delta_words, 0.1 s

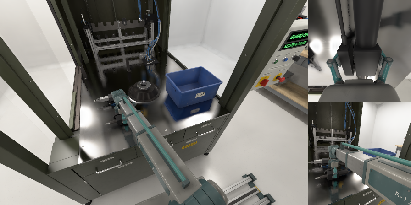R -230 774 644, 0 100 0, 36 0 -93, 82. Camera 801, 0 69 73, 100 0 0

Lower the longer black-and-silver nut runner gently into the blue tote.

R right 7 up 50 away 3 tipaway 0 close 13
